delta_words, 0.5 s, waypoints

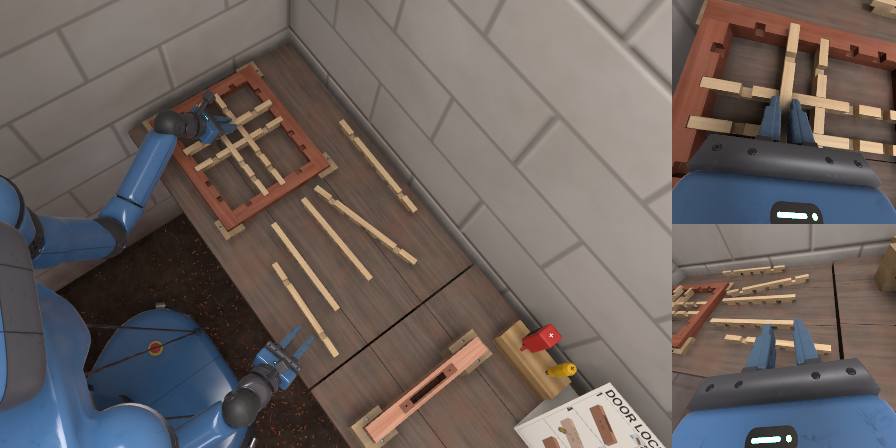R 37 1336 207, 58 37 73, 78 0 -62, 28. L -180 1439 811, 56 71 43, 61 0 -80, 15. Base. Camera 1482, 8 94 34, 100 -9 0

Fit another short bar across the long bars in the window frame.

R right 0 L down 11 tipaway 0 close 15 B500500500
